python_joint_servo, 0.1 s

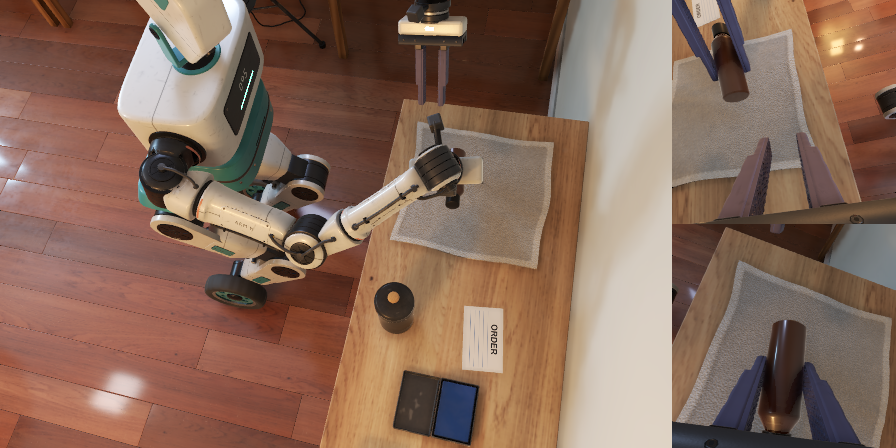R joints 76 14 -31 63 67 -109 120, 599 -96 90, 8 46 -89, 99 8 14, 41. L joints 116 36 -104 83 131 -67 126, 530 62 124, 7 -55 -83, -99 8 -14, 30. Torso joints 178. Base. Camera 628 -718 1207, -20 39 -90, 97 20 -13
right.servo_j([1.330, 0.243, -0.539, 1.103, 1.177, -1.907, 2.098])
right.gripper.move(0.041)
left.servo_j([2.019, 0.621, -1.815, 1.455, 2.292, -1.170, 2.191])
left.gripper.move(0.030)
torso.move(0.178)
base.move(0.000, 0.000, 0.000)

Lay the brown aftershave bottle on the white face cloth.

right.servo_j([1.247, 0.289, -0.569, 1.176, 1.290, -1.815, 2.256])
right.gripper.move(0.031)
left.servo_j([2.018, 0.622, -1.816, 1.457, 2.291, -1.169, 2.192])
